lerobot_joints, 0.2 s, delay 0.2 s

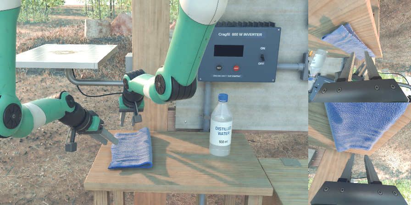R joints -27 18 69 -10 -50 19, 466 1 60, 60 16 -79, -21 98 4, 29. L joints -17 -20 105 22 -42 -15, 298 46 61, 59 -44 -68, 42 88 -20, 30. Torso joints 323. Base. Camera -689 -80 491, 96 -1 -29, -1 -100 1
{"right_j1.pos": -26.8, "right_j2.pos": 18.3, "right_j3.pos": 68.7, "right_j4.pos": -9.7, "right_j5.pos": -49.9, "right_j6.pos": 19.4, "right_grip.pos": 36, "left_j1.pos": -16.6, "left_j2.pos": -19.7, "left_j3.pos": 105.2, "left_j4.pos": 22.2, "left_j5.pos": -42.0, "left_j6.pos": -14.6, "left_grip.pos": 38, "t1.pos": 323.1, "forward.pos": 0.0, "left.pos": 0.0, "turn_left.pos": 0.0}

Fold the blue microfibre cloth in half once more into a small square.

{"right_j1.pos": -10.4, "right_j2.pos": 11.5, "right_j3.pos": 77.0, "right_j4.pos": 15.4, "right_j5.pos": -48.3, "right_j6.pos": -24.1, "right_grip.pos": 45, "left_j1.pos": -6.3, "left_j2.pos": 2.5, "left_j3.pos": 86.1, "left_j4.pos": 31.2, "left_j5.pos": -51.8, "left_j6.pos": -37.7, "left_grip.pos": 45, "t1.pos": 323.1, "forward.pos": -0.1, "left.pos": 0.0, "turn_left.pos": 0.0}
